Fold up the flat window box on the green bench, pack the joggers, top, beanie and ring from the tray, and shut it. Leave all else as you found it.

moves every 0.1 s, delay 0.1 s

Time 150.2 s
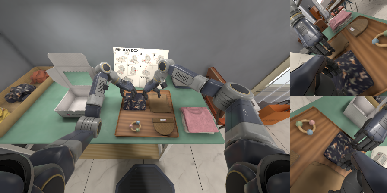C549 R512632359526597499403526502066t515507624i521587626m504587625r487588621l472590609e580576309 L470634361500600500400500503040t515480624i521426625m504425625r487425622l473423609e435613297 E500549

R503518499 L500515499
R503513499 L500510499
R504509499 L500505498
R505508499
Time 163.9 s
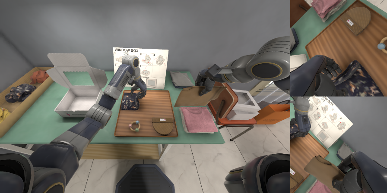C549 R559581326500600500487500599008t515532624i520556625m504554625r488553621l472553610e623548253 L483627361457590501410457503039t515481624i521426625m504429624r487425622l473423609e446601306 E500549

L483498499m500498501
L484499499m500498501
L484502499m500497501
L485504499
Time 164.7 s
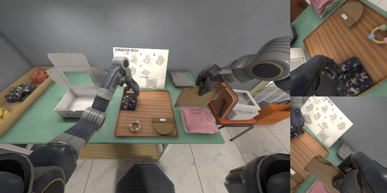C549 R559581326500600500487500599008t515532624i520556625m504554625r488553621l472553610e623548252 L472629362461592501408461503041t515481624i521426625m504425626r487425622l473423609e439605304 E500549

L504503499500500490500m500501499
L506501499500500490500
L506500499500500491500m500501500
L506499499500500491500
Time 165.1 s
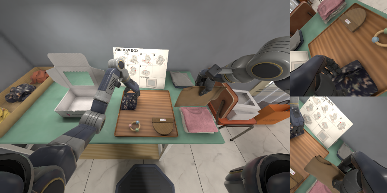C549 R559581326500600500487500599008t515532624i520556625m504554625r488553621l472553610e623548253 L475631361475597500403475503040t515481624i521426625m504425625r487425622l473423609e439608302 E500549

L505501499500500490500
L505502499500500490500
L505503499500500490500
L505503499500500491500
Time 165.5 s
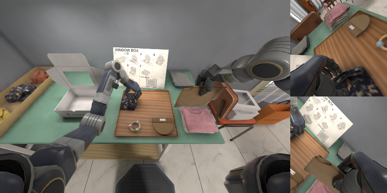C549 R559581326500600500487500599008t515532624i520556625m504554625r488553621l472553610e623548253 L479631362489599500401489503040t515481624i521426625m504426625r487425622l473423609e439610300 E500549

L505504498500499491500
L505504499500499491500
L506504499500500492500
L506505499500500493500
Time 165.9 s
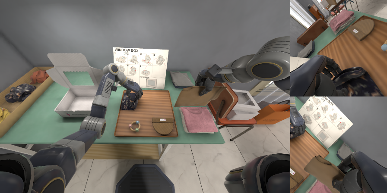C549 R559581326500600500487500599008t515532624i520556625m504554625r488553621l472553610e623548253 L482633361502600500400502502040t515481624i521426625m504426625r487425622l473423609e439613298 E500549

L504503499
hold
hold
hold
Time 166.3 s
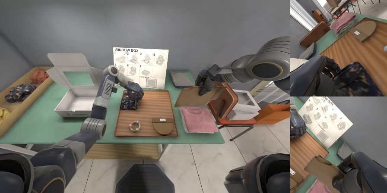C549 R559581326500600500487500599008t515532624i520556625m504554625r488553621l472553610e623548253 L483634361506600500400506502040t515481624i521426625m504426625r487425622l473423609e440613297 E500549

Lt500495500i500504500m500505500r500506500l500506500
hold
Li500504500m500505500r500506500l500505500
Lt500496500i500504500m500505500r500506500l500505500
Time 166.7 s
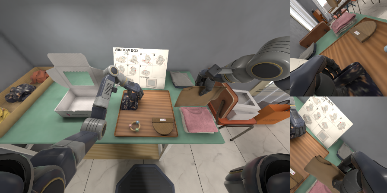C549 R559581326500600500487500599008t515532624i520556625m504554625r488553621l472553610e623548253 L483634361505600500400505502031t515477624i521430625m504431625r487431622l473429609e440613297 E500549

Li500504500m500505500r500506500l500505500
Lt500496500i500504500m500505500r500506499l500505500
Lt500496500i500504500m500505500r500506499l500505500
Lt499496500i500504500m500505500r500506500l500505500
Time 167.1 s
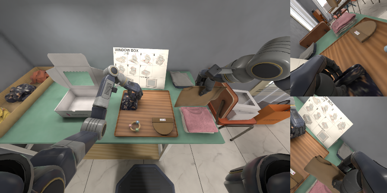C549 R559581326500600500487500599008t515532624i520556625m504554625r488553621l472553610e623548253 L483634361505600500400505502022t516473624i521435625m504437625r487437622l473435609e440613297 E500549

Lt499501500i500504500m500505500r501500500l500505500
Li500504501m500500499l500505500
Li500504500m500499499r500499499l500505500
Li500506500l500505500
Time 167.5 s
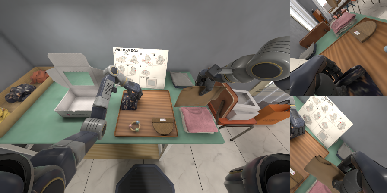C549 R559581326500600500487500599008t515532624i520556625m504554625r488553621l472553610e623548253 L483634361505600500400505502021t515475625i521440626m504438625r488438621l472441609e440613297 E500549

Lt500496499i500502499l501500500
Lt501487497i500504498m500502499l501500500
Lt502479495i499508497m500505499r500501500l500501500
Lt502476493i499512496m500506498r500502500l500501500
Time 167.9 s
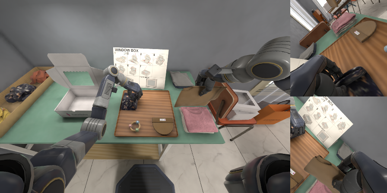C549 R559581326500600500487500599008t515532624i520556625m504554625r488553621l472553610e623548253 L483634361505600500400505502018t515473624i521440626m504439625r487438621l472441610e440613297 E500549

Ll501503499
Li499515495m500506498r500502499
hold
Lt501478493
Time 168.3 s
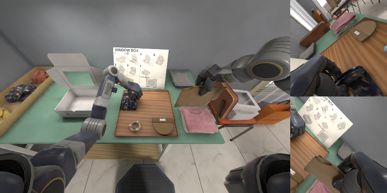C549 R559581326500600500487500599008t515532624i520556625m504554625r488553621l472553610e623548253 L483634361505600500400505502017t515472624i520440626m504440625r487440621l472442609e440613297 E500549

hold
hold
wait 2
L498491499
L497482499
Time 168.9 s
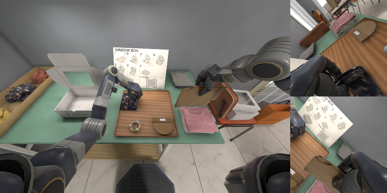C549 R559581326500600500487500599008t515532624i520556625m504554625r488553621l472553610e623548253 L483634361505600500400505502017t515472624i520440626m504440625r487440621l472442609e440613297 E500549

L496477499e495490508
L496476499500500500500i500514495r500500501
L496474499
L496472499t500478493r501501500l501501500
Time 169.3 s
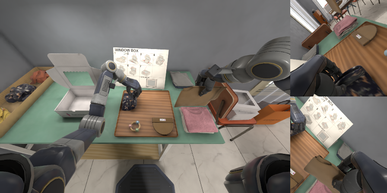C549 R559581326500600500487500599008t515532624i520556625m504554625r488553621l472553610e623548253 L482624361505600500400505502017t516472624i521440626m504440625r487439621l472443609e438609301 E500549

L493467498500499501500r501503499
L490462497500498502500
L488459496500498503500e489478513
L486460495500498503500e480475512
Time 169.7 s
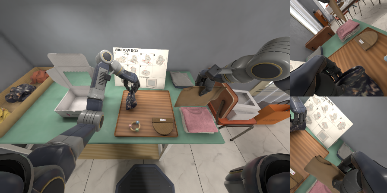C549 R559581326500600500487500599008t515532624i520556625m504554625r488553621l472553610e623548252 L479610361503600500400503500017t516472624i521440626m504440625r488440621l472442609e436602305 E500549

L478464491500498503500e471476508
L470469486499497503500e463480501
L463476482499496503500e458484494
L459482479500496504500e455486488
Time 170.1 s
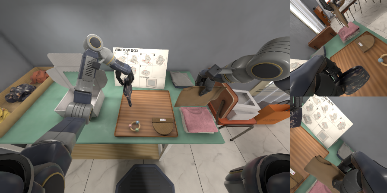C549 R559581326500600500487500599008t515532624i520556625m504554625r488553621l472553610e623548252 L468595357498600500400498496017t516472624i521440626m504440625r488440621l472442609e420593306 E500549

L457484477500496504500t499478493r500501500l501502499e453485483
L457484477499496503500e454482480
L458484477499496503500e455478477
L458485478499496503500e457475474
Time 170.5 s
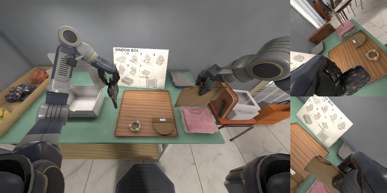C549 R559581326500600500487500599008t515532624i520556625m504554625r488553621l472553610e624548253 L449588347493600499401493490017t516472624i521440626m504440625r488440621l473443609e400586297 E500549

L460485479499496503500e463474474
L465486481499497503500e469476474
L473489485499498503500e477479478
R500499499500501500500 L480493489500498502500e484484483
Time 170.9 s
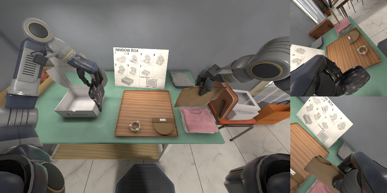C549 R559581326500600500487500599008t515532624i520556625m504554625r488553621l472553610e624548253 L433582339488599498402488485017t516472624i521440626m504440625r488440621l473443609e386576286 E500549

L490496494e491491490
L497498497
hold
hold
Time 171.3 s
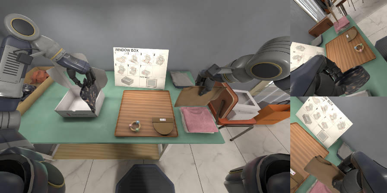C549 R559581326500600500487500599008t515532624i520556625m504554625r488553621l472553610e624548253 L429581337487599498402487484017t516472624i521440626m504440625r488440621l473443609e384573283 E500549

hold
Re501511507
Re500520514
Re500521514 Lt498478493m501506497l501501500
